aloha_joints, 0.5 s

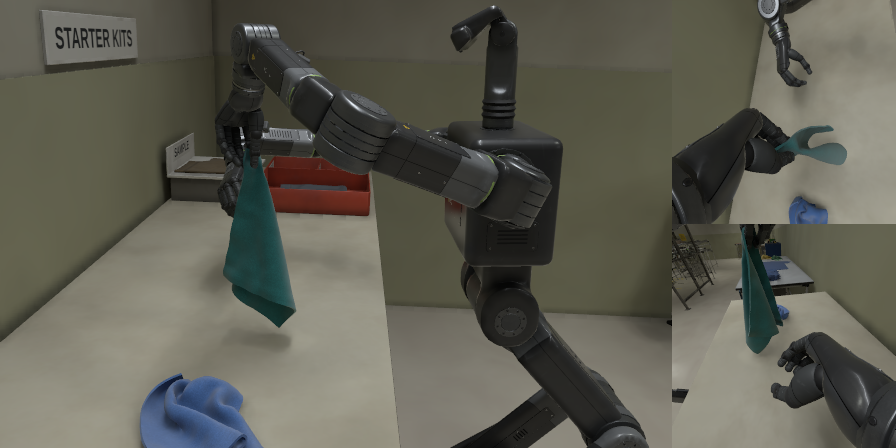R joints 85 36 -76 58 132 -86 -30, 519 -149 210, -55 31 -78, 44 90 4, 27, tips 15 26 124, 21 68 125, 4 67 125, -12 68 121, -27 70 109. L joints 114 28 -82 79 106 -89 1, 493 85 372, -15 21 -97, -55 79 26, 0, tips 16 -38 125, 25 -51 126, 5 -51 127, -12 -47 121, -27 -49 109. Torso joints 283. Base. Camera 320 1231 602, 1 -96 -29, -100 -2 4
[1.998, 0.480, -1.427, 1.379, 1.852, -1.554, 0.010, 0.00, 0.016, -0.038, 0.125, 0.025, -0.051, 0.126, 0.005, -0.051, 0.127, -0.012, -0.047, 0.121, -0.027, -0.049, 0.109, 1.484, 0.622, -1.327, 1.015, 2.307, -1.492, -0.517, 0.28, 0.015, 0.026, 0.124, 0.021, 0.068, 0.125, 0.004, 0.067, 0.125, -0.012, 0.068, 0.121, -0.027, 0.070, 0.109, 0.283, 0.000, 0.000, 0.000]

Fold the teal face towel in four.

[1.999, 0.479, -1.426, 1.378, 1.853, -1.555, 0.010, 0.00, 0.017, -0.063, 0.114, 0.020, -0.037, 0.120, 0.005, -0.043, 0.122, -0.012, -0.047, 0.121, -0.027, -0.049, 0.109, 1.402, 0.658, -1.303, 1.017, 2.381, -1.379, -0.343, 0.28, 0.015, 0.026, 0.124, 0.021, 0.068, 0.125, 0.004, 0.068, 0.125, -0.012, 0.068, 0.121, -0.027, 0.071, 0.109, 0.283, 0.000, 0.000, 0.000]
